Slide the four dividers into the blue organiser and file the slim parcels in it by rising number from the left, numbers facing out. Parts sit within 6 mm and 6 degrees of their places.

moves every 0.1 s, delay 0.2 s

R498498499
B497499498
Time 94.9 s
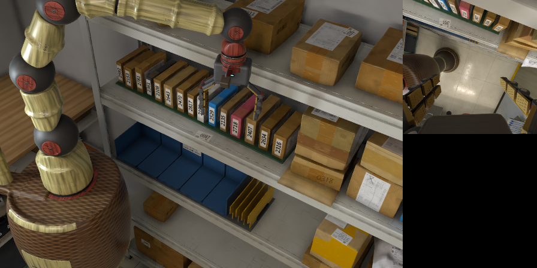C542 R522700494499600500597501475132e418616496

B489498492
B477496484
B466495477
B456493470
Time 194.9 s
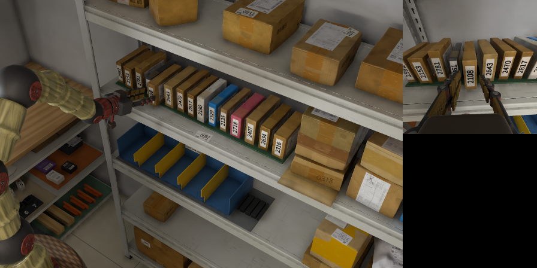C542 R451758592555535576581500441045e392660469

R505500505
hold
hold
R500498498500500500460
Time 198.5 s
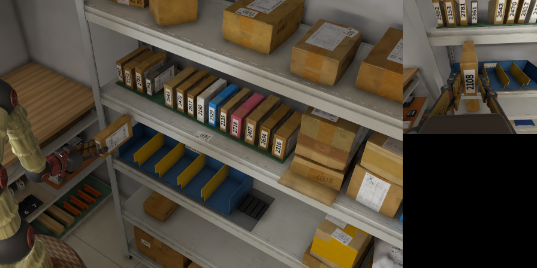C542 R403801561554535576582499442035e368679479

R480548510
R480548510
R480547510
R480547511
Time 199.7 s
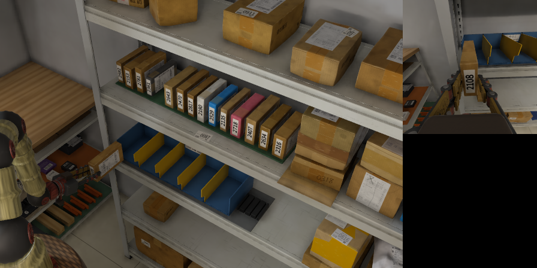C542 R388849578553536577582500443035e356721502

hold
hold
R501497500
hold
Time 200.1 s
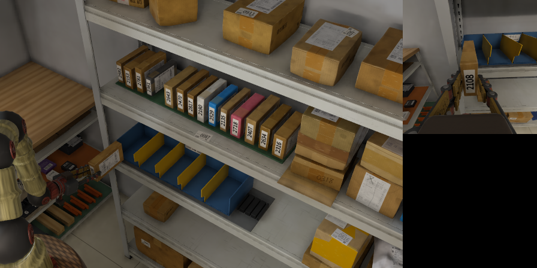C542 R387849578553536577582500443035e356722502

hold
R500498499
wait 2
R506499505
R511500513502500499500
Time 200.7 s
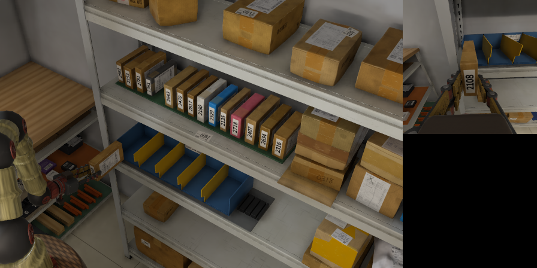C542 R388849579553536577582500443035e356722502

R515501520
R516501523
R516500527
R516500527500500500500
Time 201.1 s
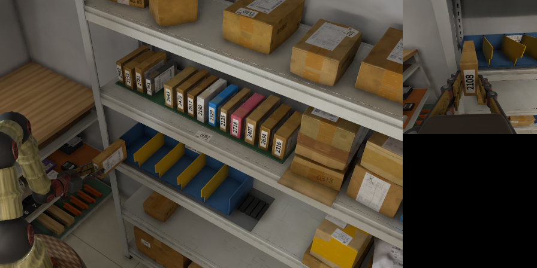C542 R393850587554534577582500443035e361725505

R516500528
R515500528
R516501527
R515501526
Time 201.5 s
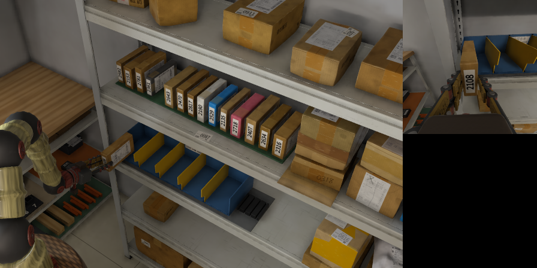C542 R400851600554535577582499443035e367728509

R513501522
R510501516500500500510
R506500508500500500506
hold
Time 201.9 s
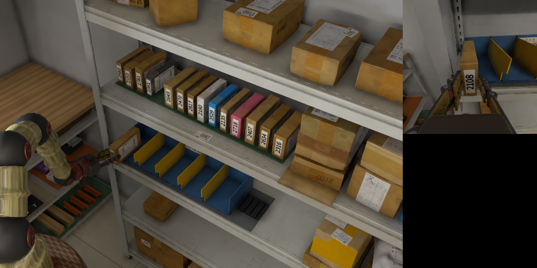C542 R406853609554535577582500443035e371733512

R499499498500499500500
hold
hold
R500498497
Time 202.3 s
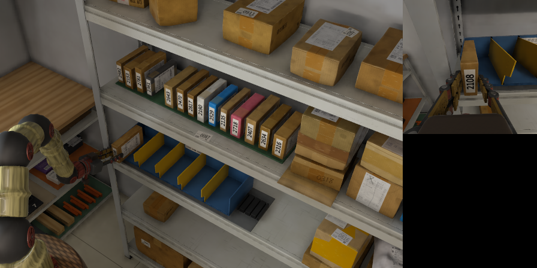C542 R406853610554535577582500443041e372733513

R496498491e497503497
R491498485e494502493
R490497482
R492496483
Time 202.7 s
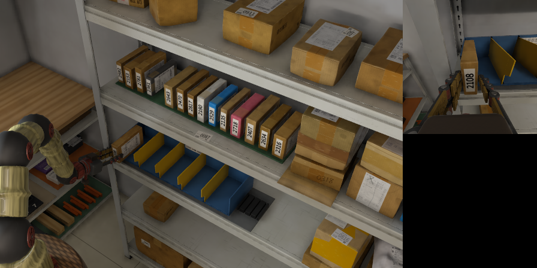C542 R405853608553535577582500443041e370733511

R496497488
hold
hold
R500499499500500500460
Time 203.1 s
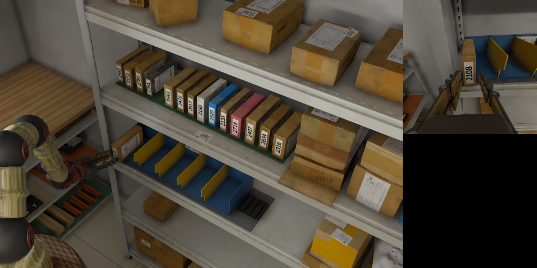C542 R402852603553535577582500443041e369731509

R500498499
hold
hold
hold
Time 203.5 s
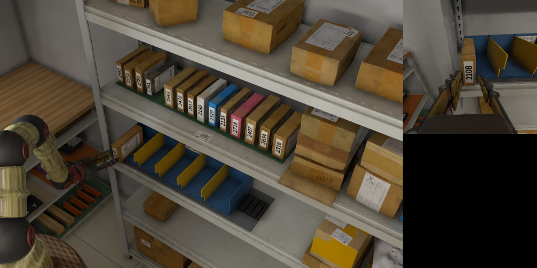C542 R402853603553535577582500443040e369731509

hold
hold
hold
R500498498
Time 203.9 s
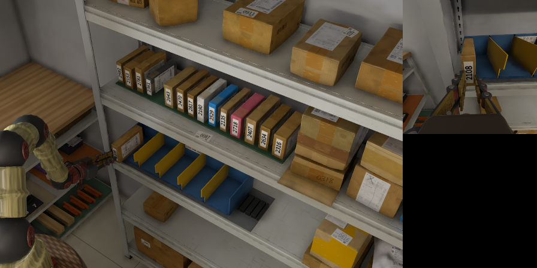C542 R402853603553535577582500443006e369731509

hold
hold
hold
hold
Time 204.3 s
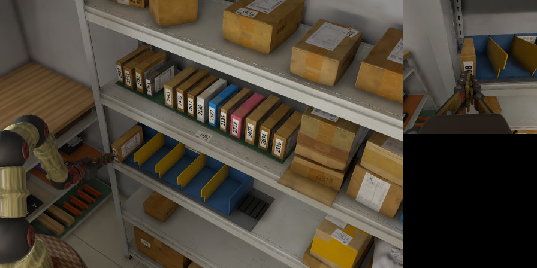C542 R402853603553535577582500443000e369731509

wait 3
R505497505
R511497512
R516497519
R517497521
R515497518
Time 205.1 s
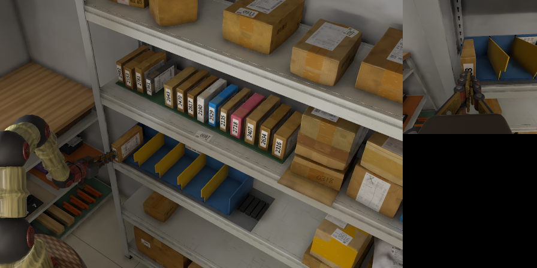C542 R405853606553535577582499443000e371733511

R511498512
R505497505
R500497499
R493494489
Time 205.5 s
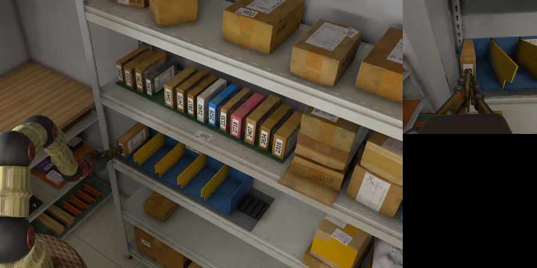C542 R410853614553535577582499443000e375734512

R489491479500500500536
R490483469
R497474465
R512467468
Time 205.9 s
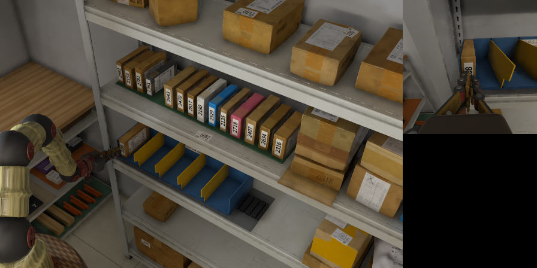C542 R407851608553535577582500443000e372729510

R527462473
R535460477501501500500
R536460478
R535460477
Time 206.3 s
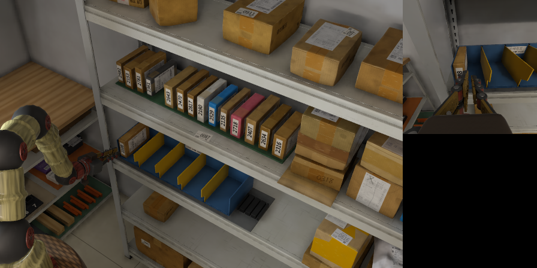C542 R415835595553535577582500443018e378713503

R534459477
R534459477
R534459477
R534459477500502500500
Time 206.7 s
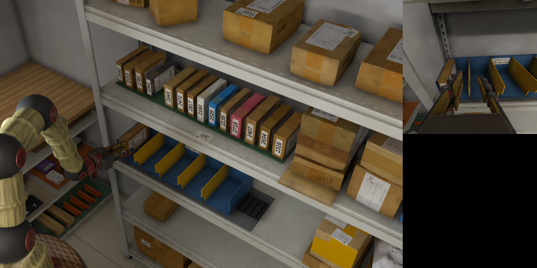C542 R429819585553535577582500443036e387697493

R534460477
R534459478
R535460477501501499500
R534459477
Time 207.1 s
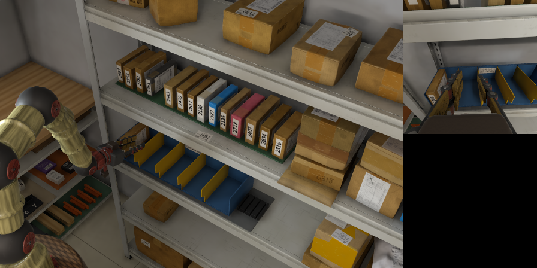C542 R441805577554535577582500443036e394682481

R534460477
R534459477
R534460477
R533459477
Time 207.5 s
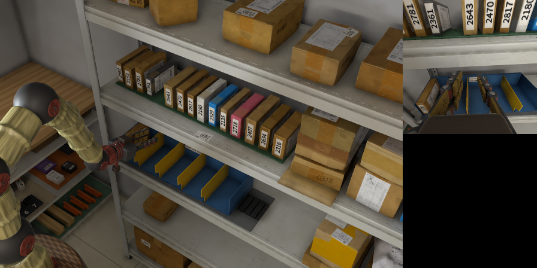C542 R455788568554534577582500442036e399670467

R533460477500501500500
R533460477
R534461477
R536461481
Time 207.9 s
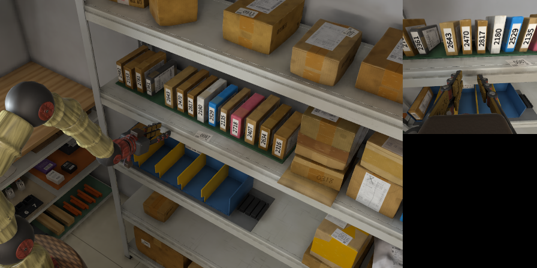C542 R469772558554535577581500442036e400661453

R538464488500502500500
R538474506
R536486522
R528496527
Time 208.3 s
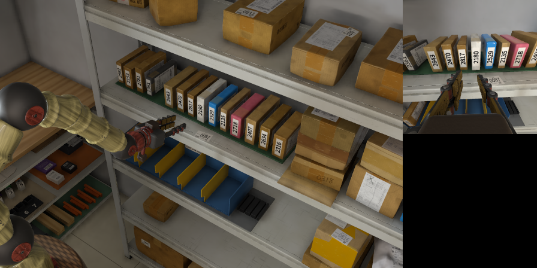C542 R484757552555534576581500441036e402656447

R519500522
R507499511
R500497502501500499500
hold
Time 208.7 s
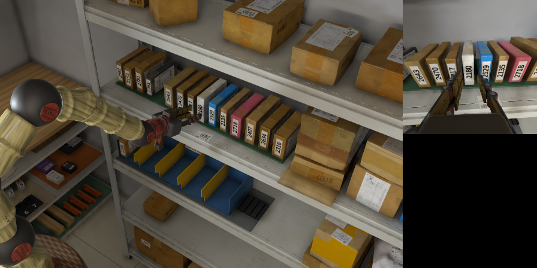C542 R495756563556535575580500441036e407658453

hold
hold
hold
hold
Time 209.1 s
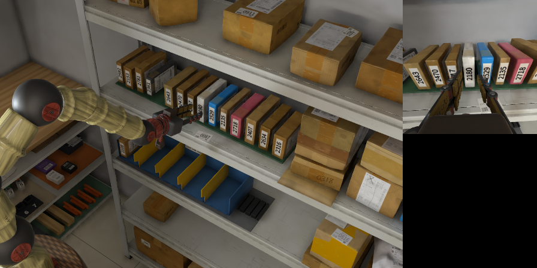C542 R495755562556534576580500441036e407659453

R500499499
R500499499
hold
hold
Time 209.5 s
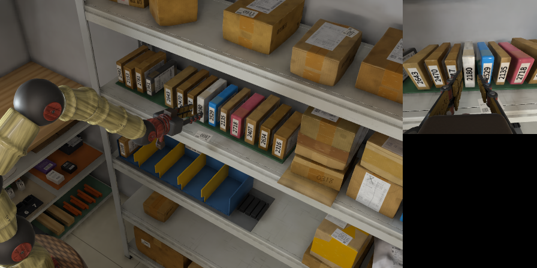C542 R495756563556534576580500441036e407659453

R504501505
R508503511
R510505514
R510505514
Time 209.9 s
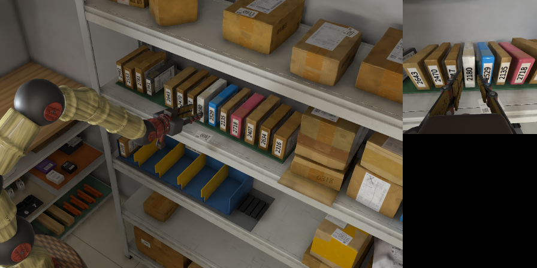C542 R496757565556534576581500441036e409660456

R510504512
R509502510
R505500505
hold
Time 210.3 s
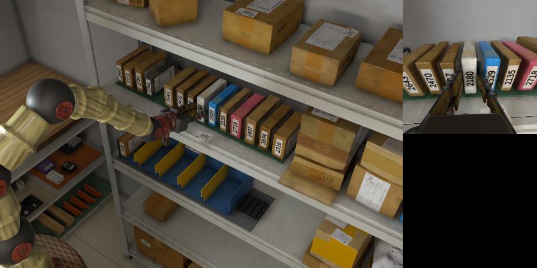C542 R501760571556534576580500441036e413664460

hold
R499498498500500500464
hold
hold
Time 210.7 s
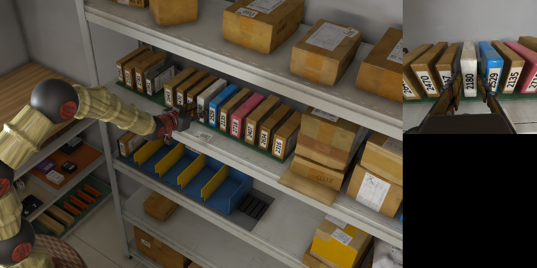C542 R501760572556534576580500441036e413664461

hold
hold
hold
hold
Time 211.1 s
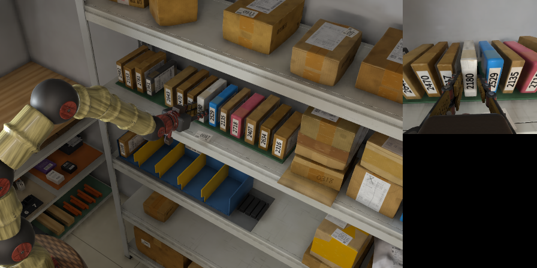C542 R502760572556534576580500441032e413664461

hold
R499498497
R494495490
R487492480
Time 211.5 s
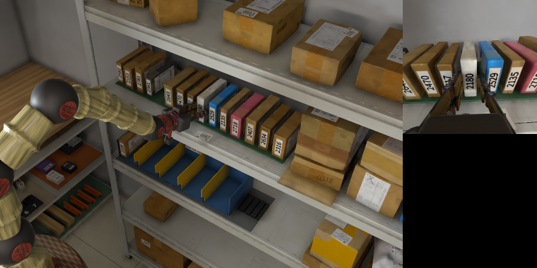C542 R501760572556534576580500441031e413664461

R478490468
R472491460
R469493456
R469493456
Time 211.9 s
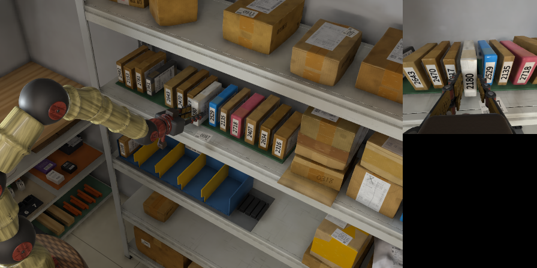C542 R493758561556534576581500441031e406658452

R470495456
R470495456
R470496455500499500500
R469498456500498500500
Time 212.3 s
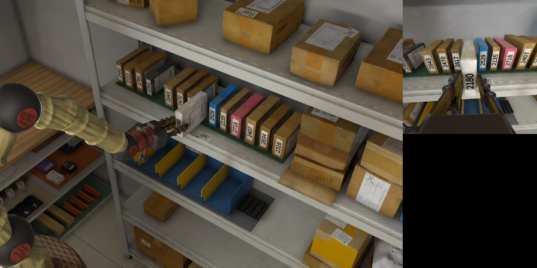C542 R480756542556534576580500441031e395652438

R467507462500498500500
R465518472500498500500
R468531491
R471539508
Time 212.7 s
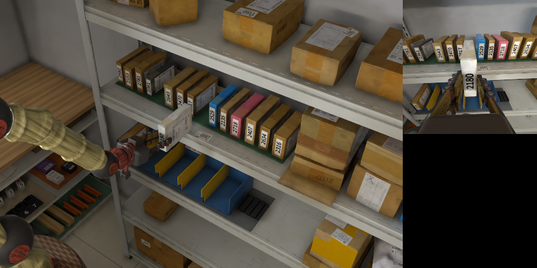C542 R465759527554535577582500443031e387650428

R473544517
R473543517
R472542515
R472541513
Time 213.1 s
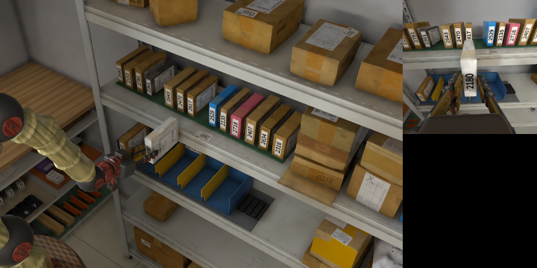C542 R454777533554535577582500443031e392659441

R472542514
R473542515
R474543516
R474542516
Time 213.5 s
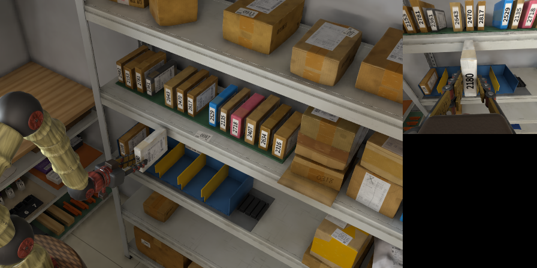C542 R441798540554535577582500443031e394671458

R473542516
R473542515
R473542515
R473542515
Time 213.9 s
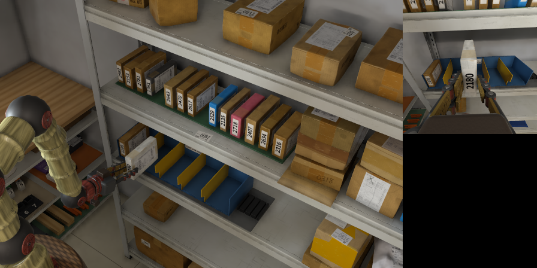C542 R430817548554535577582499443031e390688474

R473542516
R474542515
R474541516
R476538515
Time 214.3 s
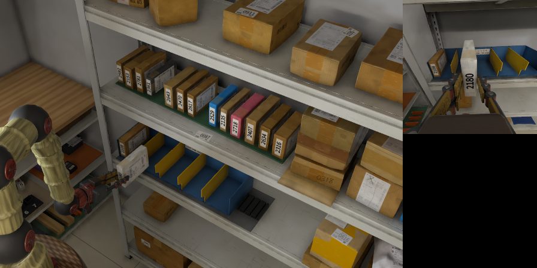C542 R419835555554534577582499443031e382706486

R480530511
R486521508
R493510504
Re499505499
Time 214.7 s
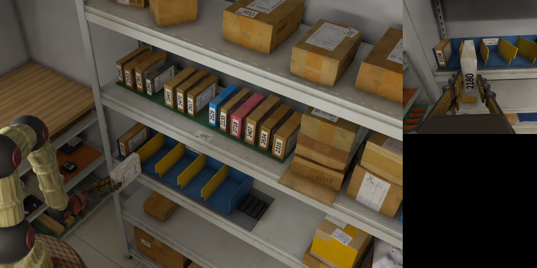C542 R412847560554535577582499443031e375720493

hold
hold
hold
hold
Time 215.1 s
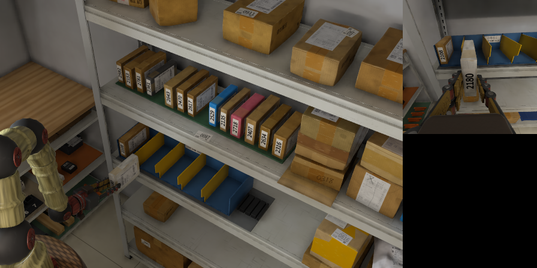C542 R411848560553535577582500443031e375720492

R499497499
hold
hold
hold
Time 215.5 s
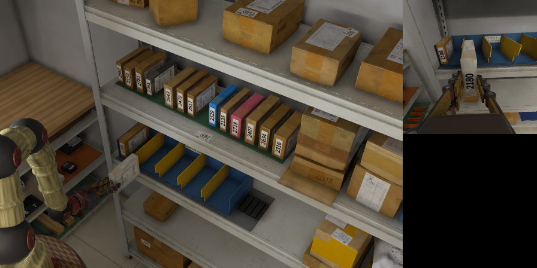C542 R411848560553535577582500443031e375720492

hold
R506499507
R513501516501501500500
R517501525
R518501529
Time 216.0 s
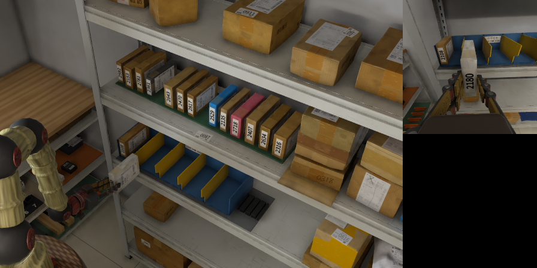C542 R413848564554535577582500443031e377721493

R518501531
R518501532
R518501533
R518502532
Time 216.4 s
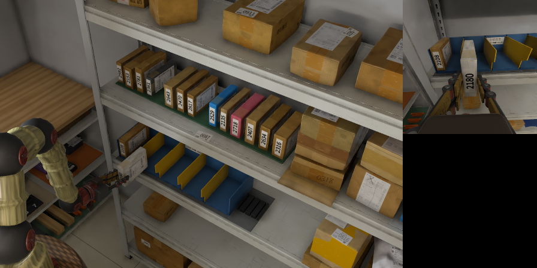C542 R420850576554535577582500443031e382725497

R516502527
R513502520500500500510
R507501510500500500506
R502499502
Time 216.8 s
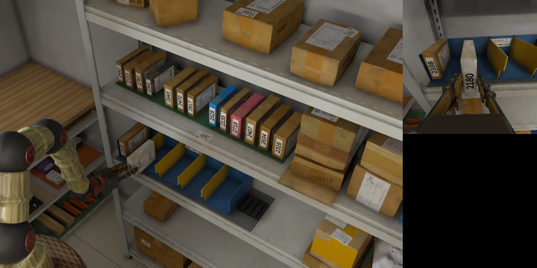C542 R428852589554535577582500442031e387729501

hold
hold
hold
R500498497
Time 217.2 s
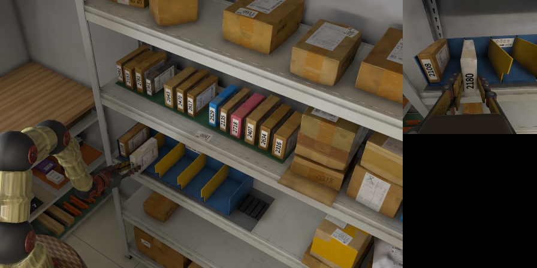C542 R429852591554535577582500442037e387730502

R495498491
R490498484
R491498480
R494498481500499500500
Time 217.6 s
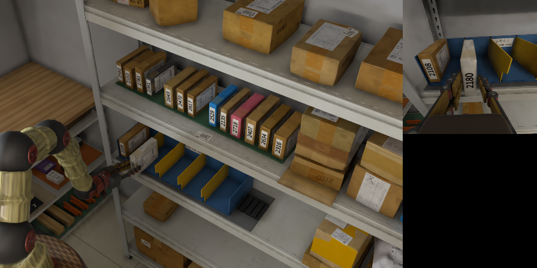C542 R427852589554535577582500442037e386729501

R497498489
hold
hold
R500498499500500500463
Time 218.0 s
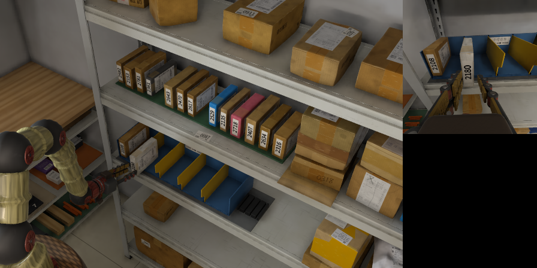C542 R425852583553535577582500443037e385728499

hold
hold
hold
hold
